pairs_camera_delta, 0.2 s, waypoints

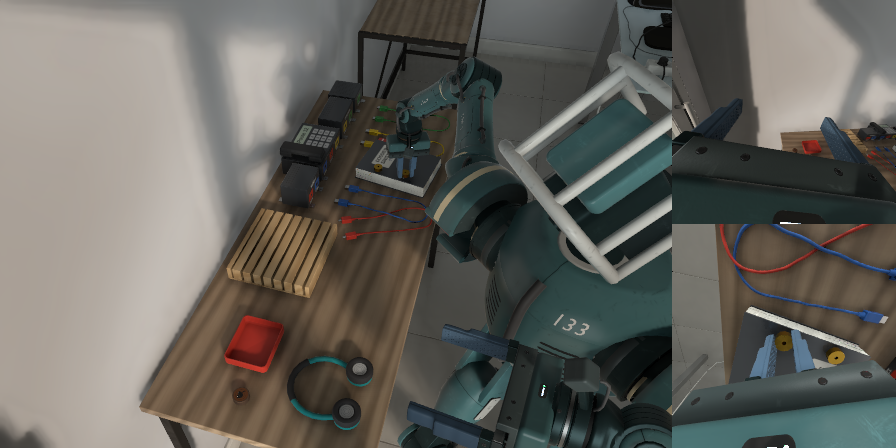R 196 -146 1612, 2 71 71, -99 10 -8, 22. L 110 160 620, -90 -24 36, 43 -52 74, 110. Base. Camera 1112, -2 -70 -71

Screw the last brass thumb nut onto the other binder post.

R: position x=-1 y=+2 z=+0 rotation rx=+0.0 ry=+1.1 rz=+1.1 grip=-22 | L: position x=+0 y=-1 z=+0 | base forward=+0 left=+0 turn_left=+0.0
